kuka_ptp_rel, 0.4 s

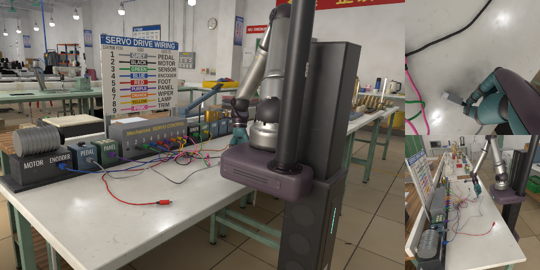R joints 65 29 33 132 164 -42 -103, 266 -80 31, -8 76 -64, -23 -64 -73, 0, tips 15 38 125, 16 52 126, 6 44 66, -10 42 59, -22 40 54. Torso joints 640. Base. Camera -340 811 403, 63 -74 -25, -75 -66 4

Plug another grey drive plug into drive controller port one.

PTP_REL {A1 0.49, A2 0.13, A3 0.53, A4 -0.01, A5 -0.39, A6 -0.11, A7 0.35}
SET_middle({middle_x 0.0, middle_y 0.0, middle_z 0.9})
